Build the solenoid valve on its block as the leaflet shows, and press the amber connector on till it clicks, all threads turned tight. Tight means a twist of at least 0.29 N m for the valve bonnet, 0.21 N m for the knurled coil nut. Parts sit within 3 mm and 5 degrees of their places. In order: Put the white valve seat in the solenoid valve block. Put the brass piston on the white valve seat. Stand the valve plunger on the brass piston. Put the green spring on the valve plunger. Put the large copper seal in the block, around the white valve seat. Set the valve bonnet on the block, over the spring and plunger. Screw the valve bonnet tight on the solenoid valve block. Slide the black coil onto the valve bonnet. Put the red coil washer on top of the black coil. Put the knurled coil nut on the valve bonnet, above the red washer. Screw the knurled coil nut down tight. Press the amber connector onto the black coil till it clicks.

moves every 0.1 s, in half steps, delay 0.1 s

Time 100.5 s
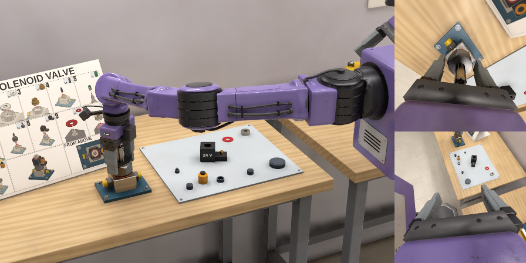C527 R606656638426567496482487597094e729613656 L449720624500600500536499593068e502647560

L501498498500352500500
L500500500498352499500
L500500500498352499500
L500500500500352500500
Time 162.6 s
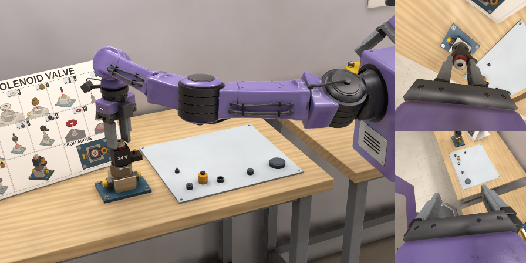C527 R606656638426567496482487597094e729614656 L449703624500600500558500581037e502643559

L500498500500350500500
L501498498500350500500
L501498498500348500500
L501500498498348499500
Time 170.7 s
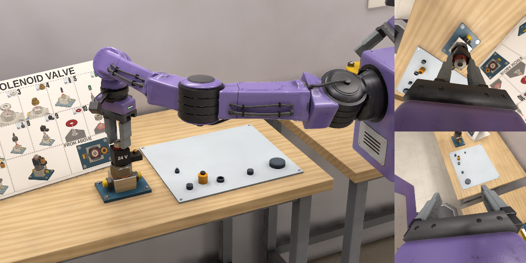C527 R606656638426567496482487597094e729614656 L449704624500600500415500552037e502643558

L500498500500350500500
L500498500500348500500
L500500500500372500500
L500500500500416500500
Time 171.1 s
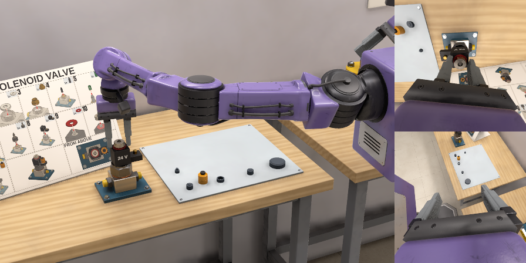C527 R606656638426567496482486597094e729614656 L449704624500600500404500473037e502643558

hold
hold
hold
hold
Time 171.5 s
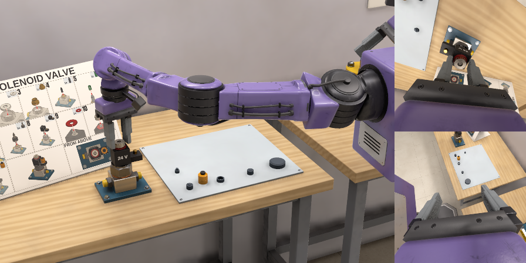C527 R606656638426567496482487597094e729614656 L449704624500600500420500440037e502643558

L500500500500500500487
hold
hold
hold
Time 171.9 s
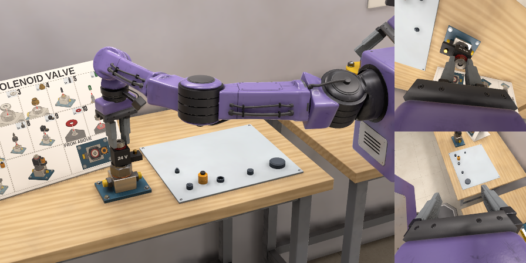C527 R606656638426567496482487597094e729614656 L449704624500600500420500440027e502643558

L500500500500508500495
L500500500500546500500
L500500500500590500500
L500500500500626500500
L500500500500644500500
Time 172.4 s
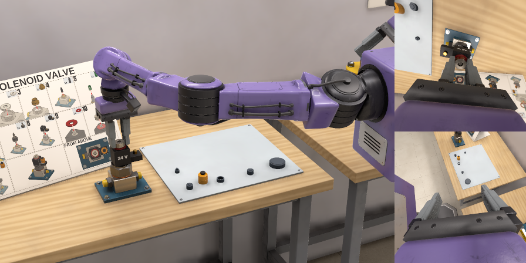C527 R606656638426567496482487597094e729614656 L449704624500600500404500473027e502643558

L500500500500648500500
L500500500500650500500
L500500500500650500500
L500500500500652500500
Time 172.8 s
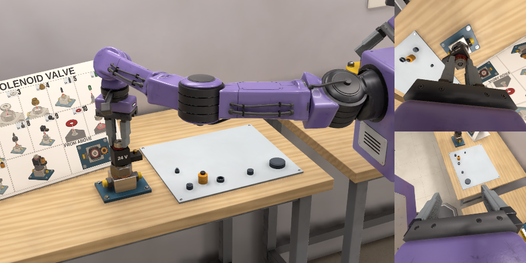C527 R606656638426567496482487597094e729614656 L449704624500600500409500542027e502643558

L498500499500652500500
L498500499500652500500
L498500499500652500500
L498500499500652500500e499504497
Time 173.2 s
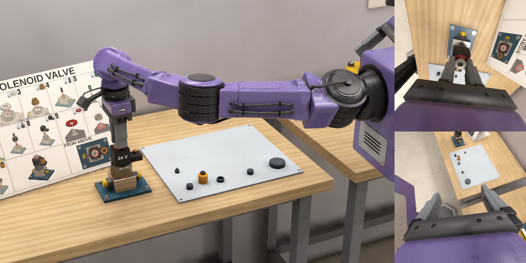C527 R606656638426567496482486597094e729614656 L449704624500600500469500595027e502643559

L498500499500652500500
L498500499500650500500
L498500499502650501500
L500500500502650501500
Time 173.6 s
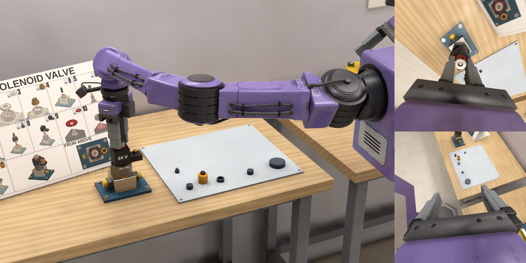C527 R606656638426567496482487597094e729614656 L449704623500600500548500588027e502643559

L500500500502652501500
L500500500500652500500
L500500500500652500500
L500500500500652500500
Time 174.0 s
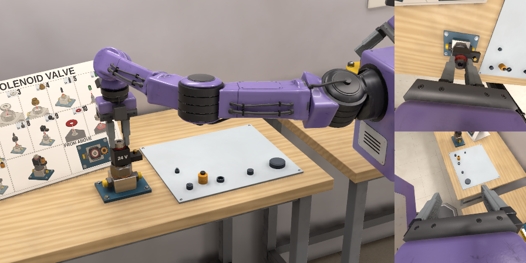C527 R606656638426567496482487597094e729614656 L449704624500600500597500524027e502643558

L500500500500650500500
L500500500500650500500
L500500500500650500500
L500500500500652500500
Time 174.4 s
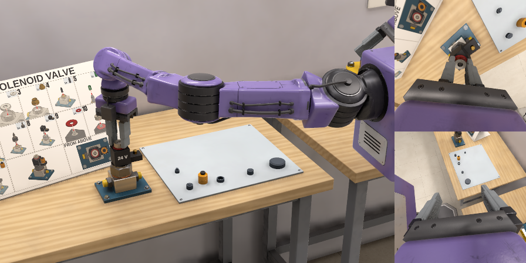C527 R606656638426567496482487597094e729614656 L449704624500600500584500446027e502642559

L500500500500652500500
L500500500500644500500
L500500500500606500500
L500500500500562500500
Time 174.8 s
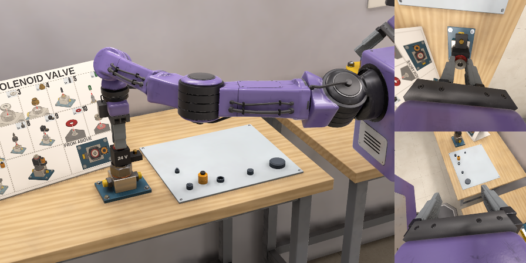C527 R606656638426567496482487597094e729614656 L449704624500600500512500401027e502642558

hold
hold
hold
hold
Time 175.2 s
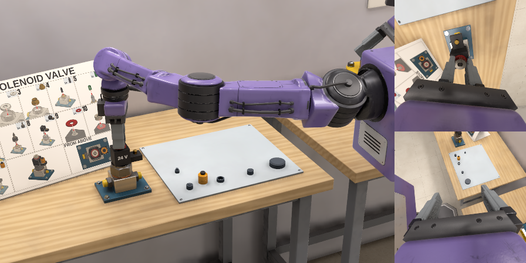C527 R606656638426567496482486597094e729614656 L449704623500600500501500400027e502642558

L500500500500500500511
hold
hold
hold
L500500500500476500500
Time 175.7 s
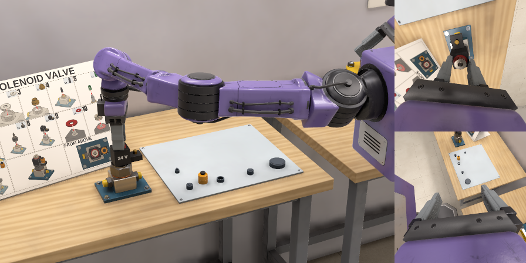C527 R606656638426567496482487597094e729614656 L449704624500600500501500400038e502642558

L500500500500432500500
L500500500500390500500
L500500500500362500500
L500500500500352500500
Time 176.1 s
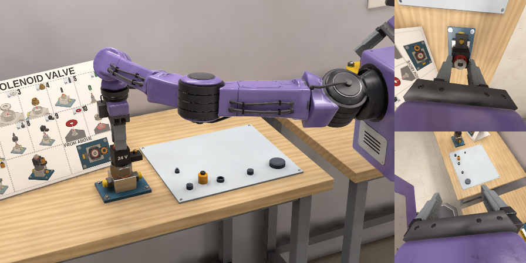C527 R606656638426567496482487597094e729614656 L449704624500600500537500407038e502642559

L500500500500350500500
L500498500500350500500
L500498500500350500500
L500498500500348500500
